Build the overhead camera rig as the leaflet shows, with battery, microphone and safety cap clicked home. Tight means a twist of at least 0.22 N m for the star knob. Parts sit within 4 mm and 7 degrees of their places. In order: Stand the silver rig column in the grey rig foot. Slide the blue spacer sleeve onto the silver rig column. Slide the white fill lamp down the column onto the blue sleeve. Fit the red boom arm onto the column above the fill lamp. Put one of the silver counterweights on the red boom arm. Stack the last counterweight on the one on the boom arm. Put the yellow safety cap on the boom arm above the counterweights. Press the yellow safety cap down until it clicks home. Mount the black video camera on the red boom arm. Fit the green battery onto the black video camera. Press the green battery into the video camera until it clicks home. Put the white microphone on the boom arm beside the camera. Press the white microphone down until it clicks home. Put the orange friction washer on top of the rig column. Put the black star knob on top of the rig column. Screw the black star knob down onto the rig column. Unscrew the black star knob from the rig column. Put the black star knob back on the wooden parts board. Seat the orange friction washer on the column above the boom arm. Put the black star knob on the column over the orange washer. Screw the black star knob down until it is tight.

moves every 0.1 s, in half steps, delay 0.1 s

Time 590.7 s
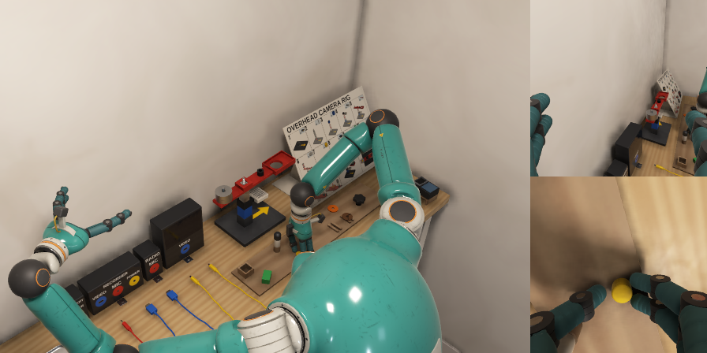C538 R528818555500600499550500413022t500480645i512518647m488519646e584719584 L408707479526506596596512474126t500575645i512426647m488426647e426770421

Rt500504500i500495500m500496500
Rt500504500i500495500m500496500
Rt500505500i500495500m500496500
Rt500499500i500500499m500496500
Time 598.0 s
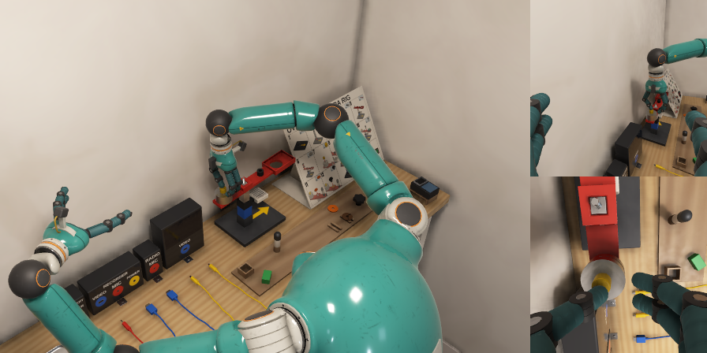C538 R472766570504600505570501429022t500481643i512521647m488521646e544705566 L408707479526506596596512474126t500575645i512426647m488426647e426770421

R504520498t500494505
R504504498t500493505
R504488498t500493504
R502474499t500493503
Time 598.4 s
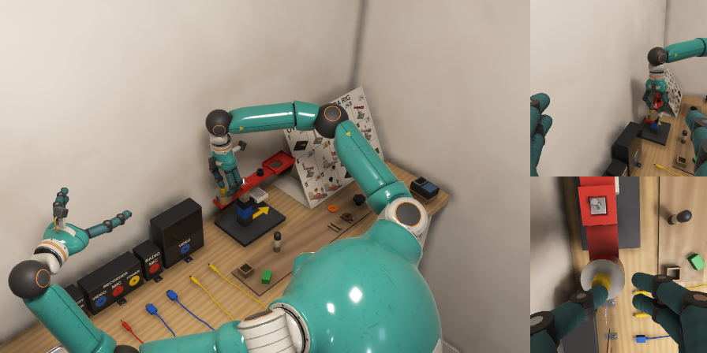C538 R472765569504600505570500429024t500480645i512521647m488521646e544705566 L408707479526507596596511474126t500575645i512426647m488426647e426770421

R498462501t500496501
R499462498t500502499
R499478498t500504498
hold
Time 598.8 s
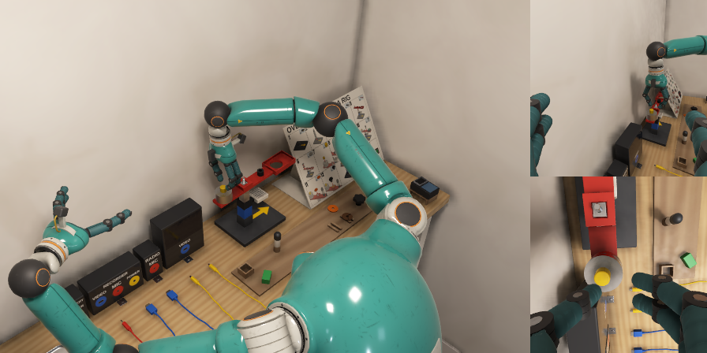C538 R473759569505600504570499429030t500474648i512521647m488521646e544703565 L408706479526506596596512474126t500575645i512426647m488426647e426769421

hold
hold
hold
hold
hold
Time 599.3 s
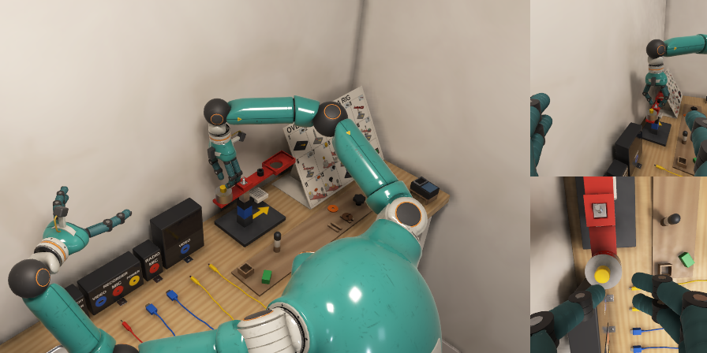C538 R473757569506600503570498429026t500478646i512521647m488521646e544702565 L408706479526506596596512474126t500575645i512426647m488426647e426769421

R500504500
hold
hold
hold
R524500509505494502500t500492500i500508500m500508501e531484510
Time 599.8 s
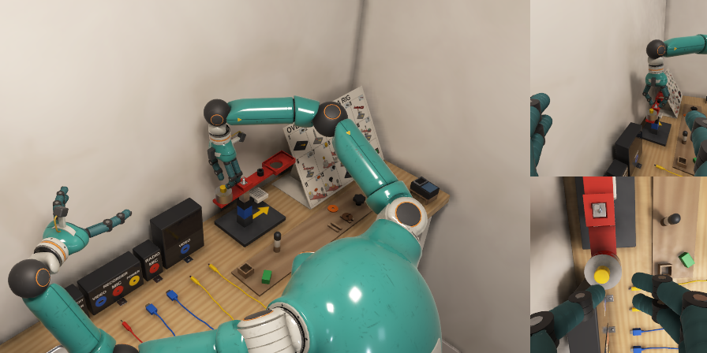C538 R473758569506600503570498429026t500478646i512521647m488521646e544702565 L408706479526506596596512474126t500575645i512426647m488426647e426770421

R550500519510488507500t500483500i500517500m500516501
R578500527513482509500t500479500i500521500m500521500
R595500532516478512500
R601502534519476513500
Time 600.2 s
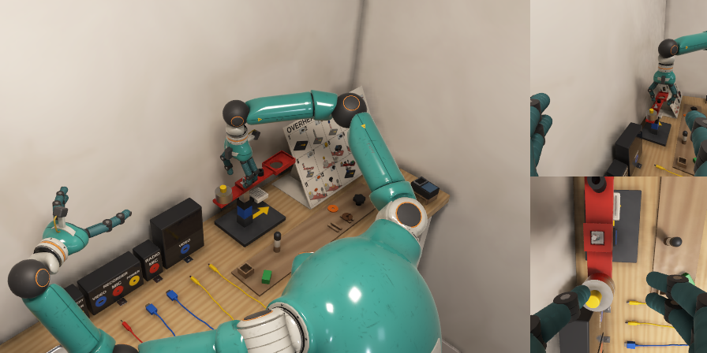C538 R485758574499599512577508437060t500460646i512538647m488537647e556698570 L408706479526506596596512474126t500575645i512426647m488426647e426770421

R602502533519474513500
R602500533518472512500
R603502535518474512500e634514506
R604506537515476509500e638524495
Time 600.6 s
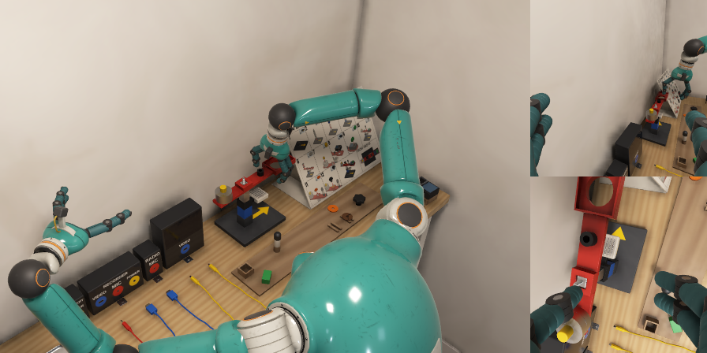C538 R507757582485595526586526456070t500456646i512543647m488543646e586698576 L408706479526506596596512474126t500575645i512426647m488426647e426770421

R603508535511474506500e632534487
R601514536508474503500
R600518536504476498500
R598524537499476494500
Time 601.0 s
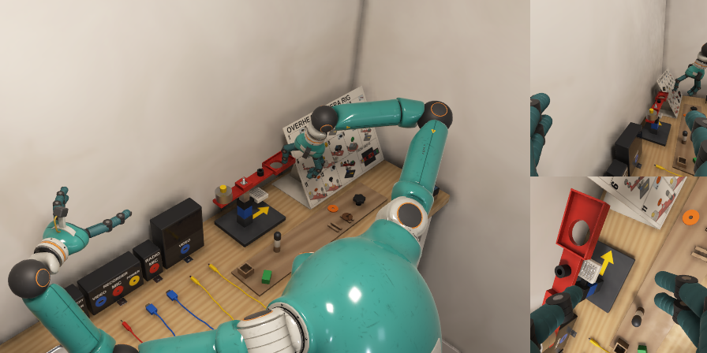C538 R529760590475592530591533475070t500456646i512543647m488543646e615705573 L408707479526506596596512474126t500575645i512426647m488426647e426770421

R598528537498476490500
R598530537495476489500
R596528538495478489500
R595528536495478489500
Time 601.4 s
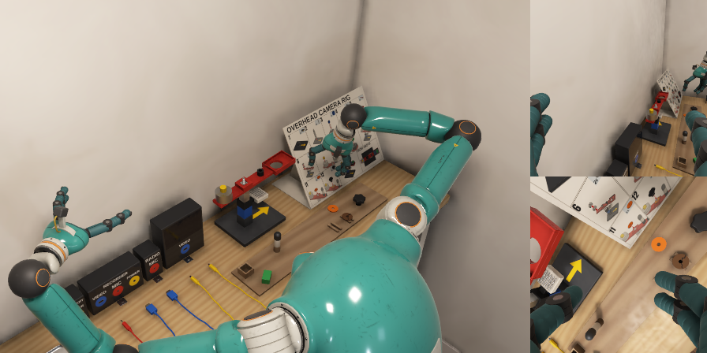C538 R551766599476594524596527491070t500456646i512543647m488543646e635715566 L408706479526506596596512474126t500575645i512426647m488426647e426770421

R595528536495476489500
R598530537495474489500
R598530537497476488500e533524470
R596528538497476488500e526522475
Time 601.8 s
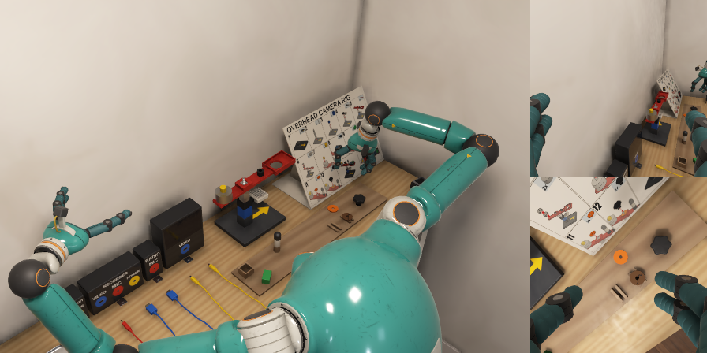C538 R572772607480596517598519508070t500456646i512543647m488543646e645720557 L408706479526506596596512474126t500575645i512426647m488426647e426770421

R593528537495476489500e520514480
R597530535494476487500e516510482
R596528538497476488500e508506490
R598530537495476489500e506504493
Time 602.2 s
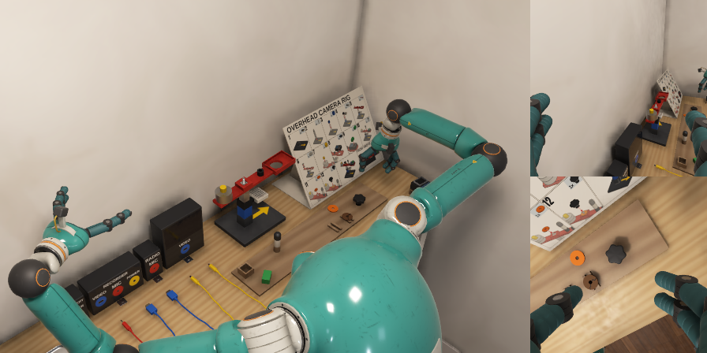C538 R594779615485598510596512525070t500456646i512543647m488543646e650724552 L408707479526506596596512474126t500575645i512426647m488426647e426769421

R596528538495476489500e503502497
R595528536497476488500
R595528536497476488500
R595528536495476489500
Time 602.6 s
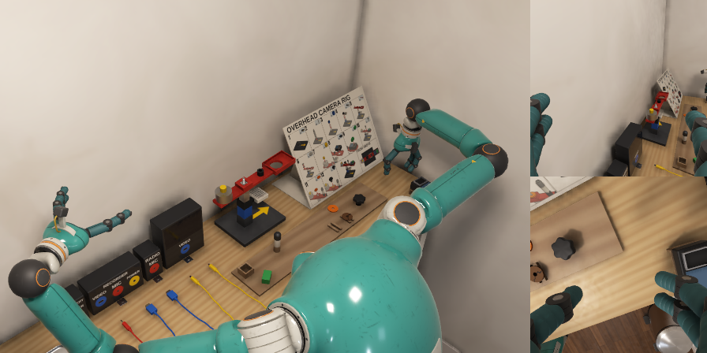C538 R612784622491599506592506540070t500456646i512543647m488543646e651725552 L408706479526506596596512474126t500575645i512426647m488426647e426770421

R595530536495474489500
R593530537498476490500
R585532532498478490500
R558538522497482493500
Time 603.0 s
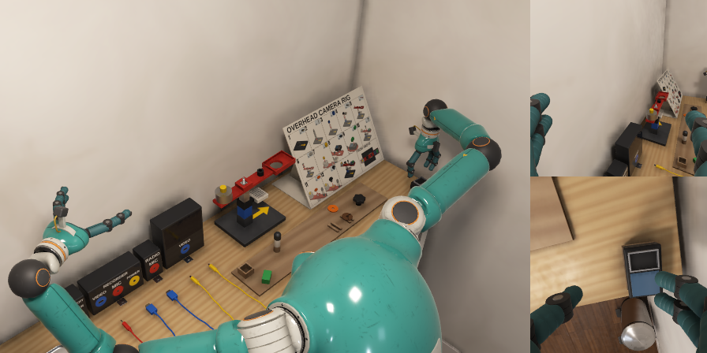C538 R636792631498600501582501557070t500456646i512543647m488543646e647722556 L408707479526506596596512474126t500575645i512426647m488426647e426770421

R529540511498488496500
R509526505
hold
hold
